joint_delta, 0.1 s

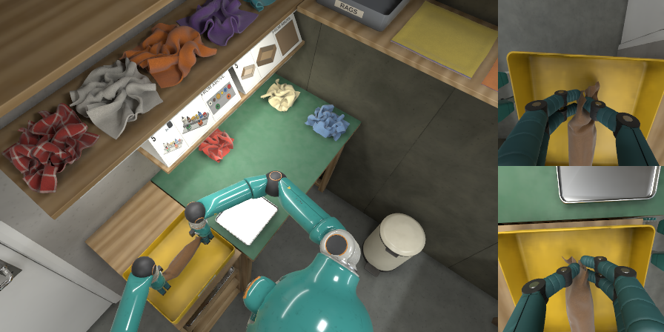R joints 80 37 -63 90 -102 94 67, 480 -69 95, 0 0 -100, -100 0 0, 0, tips 0 -9 143, 12 7 145, -12 9 145. L joints 81 53 -70 97 -95 86 60, 480 164 96, 0 0 -100, 100 -1 0, 1, tips 0 10 144, 12 -8 145, -12 -9 146. Torso joints 477. Base. Camera 67 196 1422, 30 -41 -86, -79 -61 1

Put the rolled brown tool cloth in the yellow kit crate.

R497498497494496495496499t500518491i500487494m500485493 L497495498490496495495499t500480489i500514493m500516493 B500500500
